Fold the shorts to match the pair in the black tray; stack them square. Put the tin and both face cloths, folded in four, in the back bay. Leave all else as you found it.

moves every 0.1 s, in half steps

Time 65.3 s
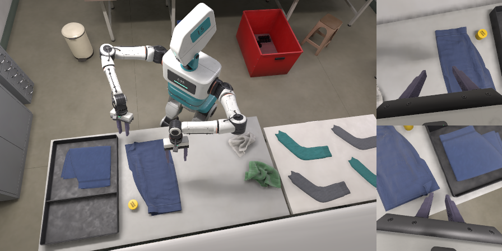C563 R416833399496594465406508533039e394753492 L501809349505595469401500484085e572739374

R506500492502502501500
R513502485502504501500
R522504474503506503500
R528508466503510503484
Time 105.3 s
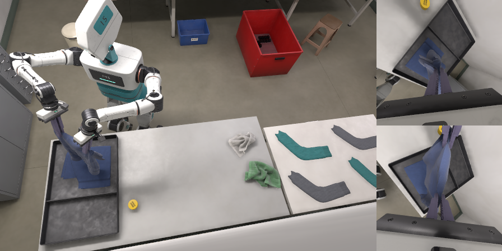C563 R349778370497591458454462420008e298732449 L385778349468592476454463420007e470736399

hold
R500500500
R499500494499498502500 L501498498499498502500
R499498489497496500500 L502498494497496500500
R500498482496494502500 L506498489496494502500
R498498475495492503500 L506498487493492502500
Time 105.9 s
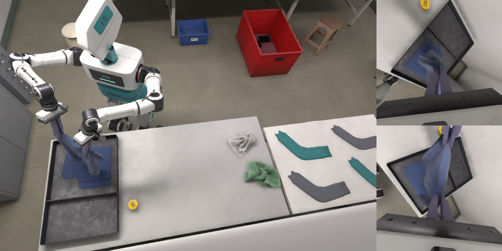C563 R348778367498590457456460419008e298733448 L385778347467591474456461419007e471736399

R501500467493490502500 L507500482493488502500
R499498463492488501500 L508500481493486502500
R499498460490486502500 L507498479490486502500
R500498459489486504500 L507498479490486502500
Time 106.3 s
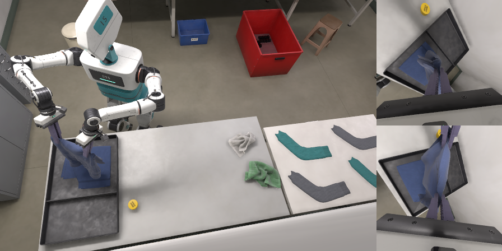C563 R348778359501588452465455418008e299735446 L387778343469588465465455418007e473735400

R500500459489486504500 L508500478490486502500
R499498457490486502500 L508500478489486504500
R497500459492486504500e504508493 L507498479489486504500
R499498460489486504500e504506493 L507498479492486504500
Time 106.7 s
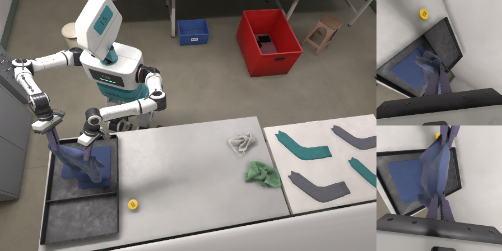C563 R348778350504585447475449417008e300738444 L388778338471585456475448418007e474735400

R499500460489486504500e504510493 L505498478492486504500
R499500460490486502500 L505500478490486502500
R499500457489486501500 L505500478489486501500
R499498457487486503500 L505500478487486500500
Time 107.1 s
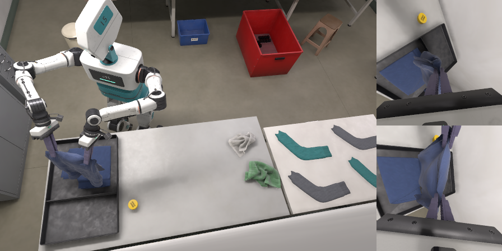C563 R348778341509580441485443419008e301741441 L389778333474581447485442420007e474734401

R497500459487488503500 L502500478487486500500
R499500457487488500500 L502502478489486501500
R499502457487486500500 L502502478489488501500
R499502457486486501500 L502502478489488501500
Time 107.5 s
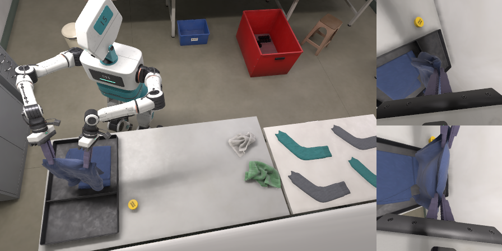C563 R348779331515575436493436423008e302745438 L389779328480576438494435424007e472733400

R497504459486488501500 L502504478487486500500
R498504462489488501500 L501506480487486500500
R499504463489488501500e505514494 L501508480489486501500
R500508466486488501500 L502508481489488501500
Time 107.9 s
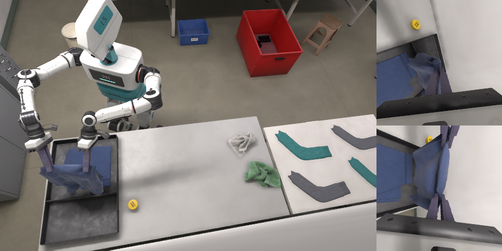C563 R348780322521570431501430429008e304749436 L390780324486570429502429430007e468733400

R501516470486490501500 L503514484487490500500e486498499
R500522474487492500500 L501522486488492498500e486500499
R501526477490494500500 L503526487490494500500
R500528482491496498500 L503528490493496499500
